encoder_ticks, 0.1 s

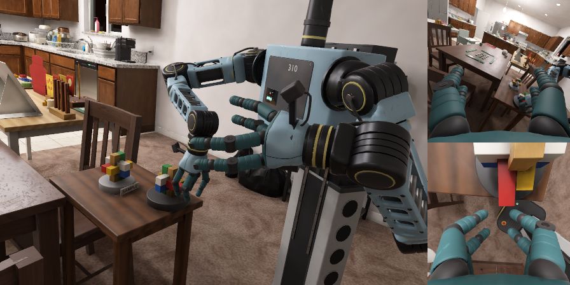R joints 74 33 -106 122 -118 84 63, 324 -87 830, 7 -10 -99, -85 -52 0, 34, tips 19 -25 131, 19 25 131, -19 24 131, -19 -24 131. L joints -17 26 42 133 -72 69 -114, 406 269 1125, 65 -76 -7, -69 -63 36, 112, tips 19 66 131, 19 -66 131, -19 -66 131, -19 66 131. Torso joints 711. Base. Camera 602 697 1251, -38 -88 -30, -92 36 11
2895,2420,847,3441,707,3001,2769,34,19,-25,131,19,25,131,-19,24,131,-19,-24,131,1850,2345,2525,3567,1224,2838,746,112,19,66,131,19,-66,131,-19,-66,131,-19,66,131,711,0,0,2048

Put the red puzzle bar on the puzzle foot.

2898,2414,856,3415,718,2994,2746,34,19,-25,131,19,25,131,-19,24,131,-19,-24,131,1850,2345,2525,3567,1225,2839,746,112,19,66,131,19,-66,131,-19,-66,131,-19,66,131,711,0,0,2048
